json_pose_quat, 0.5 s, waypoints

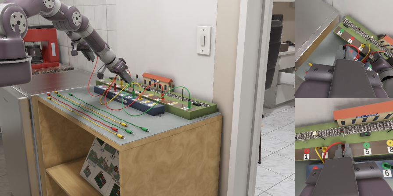R 670 86 81, 67 5 -74, 7 -100 0, 9. L 557 251 185, 59 31 -75, 47 -88 0, 9. Base. Camera -167 -1174 408, 58 77 -27, 80 -61 -1
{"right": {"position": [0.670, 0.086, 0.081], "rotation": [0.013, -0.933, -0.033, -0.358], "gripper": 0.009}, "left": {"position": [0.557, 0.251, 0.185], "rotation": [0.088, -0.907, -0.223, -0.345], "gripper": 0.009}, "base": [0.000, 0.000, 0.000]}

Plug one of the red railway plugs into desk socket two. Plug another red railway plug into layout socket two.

{"right": {"position": [0.670, 0.086, 0.070], "gripper": 0.000}, "left": {"gripper": 0.000}}
